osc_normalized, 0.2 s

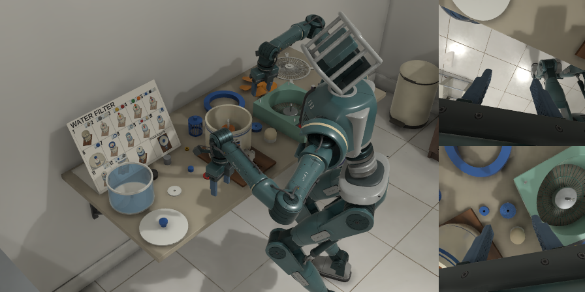R 379 -215 914, 11 -10 -99, -63 -77 1, 64. L 339 397 926, 1 0 -100, -26 -97 0, 64. Base. Camera -133 1730 2297, 26 -72 -64, -94 -34 0

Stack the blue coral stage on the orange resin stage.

[0.027, 0.080, -0.258, -0.001, -0.008, -0.184, -0.16, 0.000, 0.000, 0.000, 0.000, 0.000, 0.000, -0.17, 0.000, 0.000, 0.000]
